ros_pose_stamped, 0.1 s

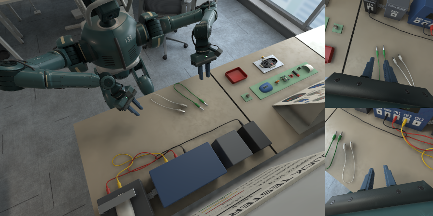R 414 -30 117, 44 38 -82, 65 -76 0, 27. L 414 329 183, 43 0 -90, 0 -100 0, 27. Base. Camera 807 -93 813, -44 21 -87, 44 90 0
right_pose: {position: {x: 0.4141, y: -0.0303, z: 0.1168}, orientation: {x: -0.893, y: -0.333, z: -0.283, w: 0.105}}
right_gripper: {position: 0.0272}
left_pose: {position: {x: 0.4143, y: 0.3294, z: 0.1830}, orientation: {x: -0.976, y: 0.002, z: -0.220, w: 0.002}}
left_gripper: {position: 0.0266}
base: {forward: 0.0000, left: 0.0000, turn_left: 0.000}

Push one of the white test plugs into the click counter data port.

right_pose: {position: {x: 0.4142, y: -0.0294, z: 0.1168}, orientation: {x: -0.893, y: -0.334, z: -0.283, w: 0.104}}
left_pose: {position: {x: 0.4143, y: 0.3305, z: 0.1828}, orientation: {x: -0.976, y: 0.001, z: -0.219, w: 0.001}}
base: {forward: 0.0011, left: 0.0189, turn_left: 0.000}
